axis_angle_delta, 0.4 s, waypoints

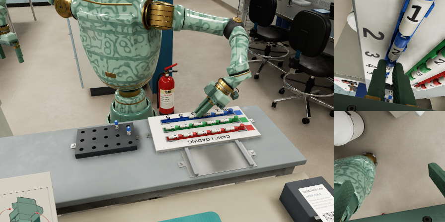R 319 -431 966, 0 0 -100, 0 -100 0, 110. L 291 489 887, 38 -54 -75, 82 58 0, 11. Base. Camera 1077 692 1457, -75 -32 -57, -39 92 0

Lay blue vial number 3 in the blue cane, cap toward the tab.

right position: 0.0 0.0 0.0
left position: 0.0 0.0 -0.2; rotation: 0.48 0.82 0.30 0.1; gripper: 2.3
